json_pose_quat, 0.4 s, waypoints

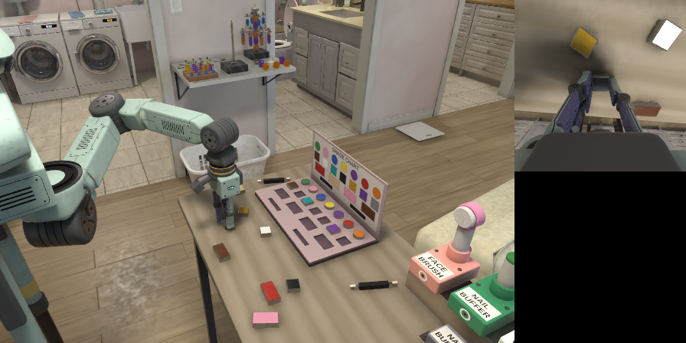R 589 -53 865, -1 0 -100, -11 -99 0, 28. Base. Camera 202 -755 1492, 49 70 -52, 81 -59 -3
{"arm": {"position": [0.589, -0.053, 0.865], "rotation": [0.002, 0.999, -0.053, -0.004], "gripper": 0.028}, "base": [0.000, 0.000, 0.000]}

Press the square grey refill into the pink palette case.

{"arm": {"position": [0.589, -0.053, 0.879], "rotation": [0.001, 0.999, -0.054, -0.003], "gripper": 0.014}}
